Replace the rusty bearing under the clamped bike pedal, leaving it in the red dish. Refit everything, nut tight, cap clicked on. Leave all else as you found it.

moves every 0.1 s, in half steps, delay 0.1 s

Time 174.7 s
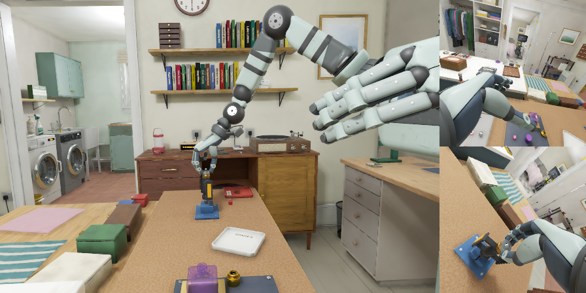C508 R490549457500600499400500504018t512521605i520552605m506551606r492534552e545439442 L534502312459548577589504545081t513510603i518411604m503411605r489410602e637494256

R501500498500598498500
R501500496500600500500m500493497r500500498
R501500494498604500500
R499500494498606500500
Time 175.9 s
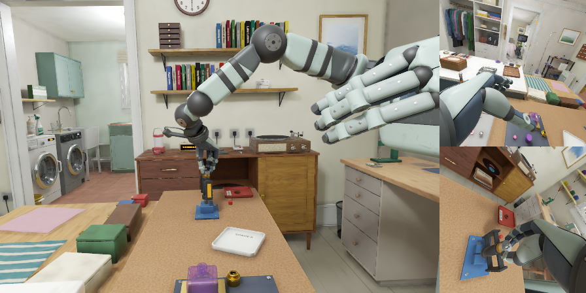C508 R491549457500600501573499568018t510521605i520552605m505551606r492536547e531468424 L534502311459548577589504545081t513510603i518411604m503411605r489410602e637494256

R498502499496606501500
R498502499496604501500
R498502500496604501500e495542567
R498502500496606501500i499494498e503520573
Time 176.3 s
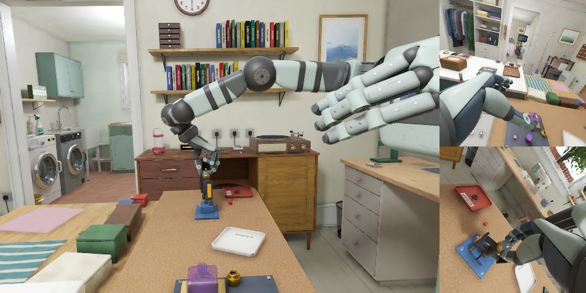C508 R491549456500600500600500496018t513522605i520554606m505551606r492536547e528481435 L534502311459548577589504545081t513510603i518411604m503411605r489410602e637494256

R499502502496606501500
R500502502498594500500t501508498m499491496e505516554
R500502502498576500500
R500500502496548501500
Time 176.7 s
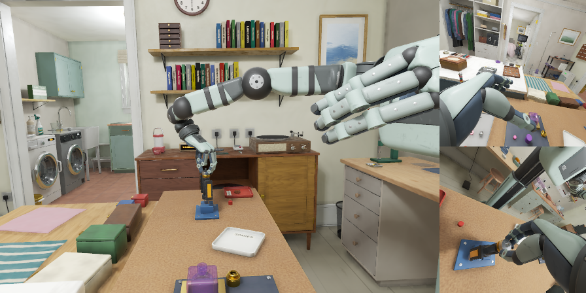C508 R490549455500600501567500426018t514521605i520553605m504549606r492536547e530483447 L534502311459548577589504545081t513510603i518411604m503411605r489410602e637494256

R503500503496520501500
Rt500509498m501493497
hold
hold
